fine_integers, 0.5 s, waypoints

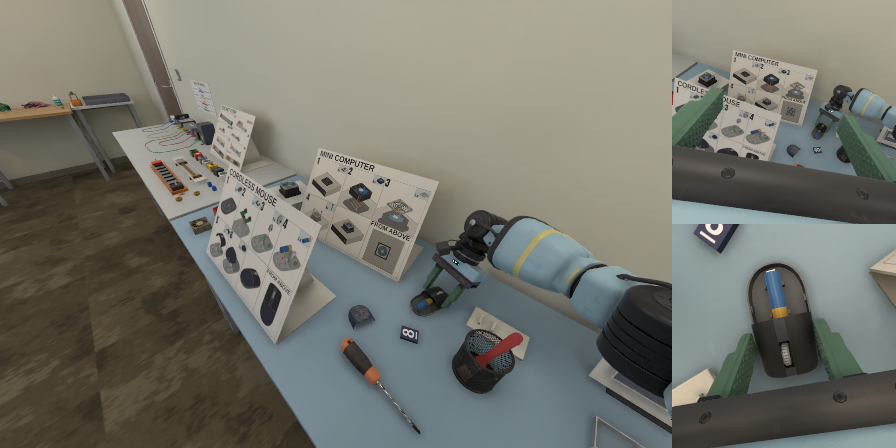R 613 -199 29, -24 36 -90, 82 57 1, 55. L 316 228 582, 87 -38 -32, -42 -90 -6, 110. Base. Camera 188 12 551, 80 10 -60, 13 -99 0
61283,-19943,2884,-12654,-24216,-2998,5543,31550,22811,58211,23286,-5669,16910,11000,0,0,0

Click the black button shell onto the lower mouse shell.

61291,-19945,2987,-12746,-24163,-2983,7244,31699,22783,58225,23291,-5668,16904,11000,1,4,1
